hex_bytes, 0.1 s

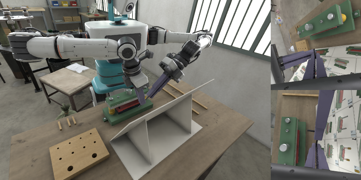R 45 394 476, 26 96 13, 45 0 -89, 4. L 84 370 494, -62 71 -33, 64 70 31, 4. Base. Camera 539, 2 58 82, 100 -4 0

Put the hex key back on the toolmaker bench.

800800800800800800FF3800800800800800800CB8800800800
